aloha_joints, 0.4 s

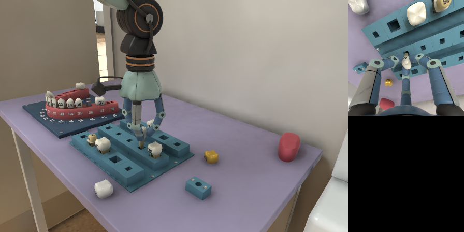R joints 14 17 109 4 44 -54, 422 -111 69, 0 0 -100, 79 61 0, 17, tips 0 -17 146, 15 8 147, -15 8 146. Torso joints 198. Base. Camera 94 -510 335, 68 62 -40, 68 -73 4
[0.251, 0.288, 1.899, 0.064, 0.774, -0.947, 0.12, 0.000, -0.017, 0.146, 0.015, 0.008, 0.147, -0.015, 0.008, 0.146, 0.198, 0.000, 0.000, 0.000]

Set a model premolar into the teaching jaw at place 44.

[0.186, 0.185, 1.876, 0.040, 0.898, -0.721, 0.02, 0.000, -0.010, 0.143, 0.007, 0.004, 0.142, -0.008, 0.004, 0.143, 0.198, 0.000, 0.000, 0.000]
